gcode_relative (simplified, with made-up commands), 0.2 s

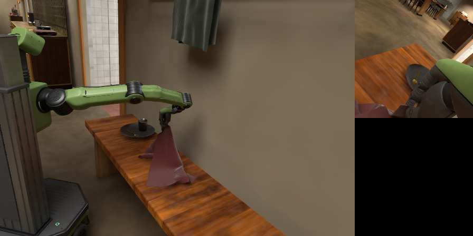R 389 -593 211, 6 11 -99, 45 88 12, 0, tips 15 43 123, 20 56 126, 3 52 124, -13 48 122. Camera -913 -887 796, 92 15 -37, 19 -98 7

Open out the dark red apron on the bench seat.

G91 G1 X5.9 Y-25.2 Z15.8 A-5.3 B-3.2 C0.6 S0.0
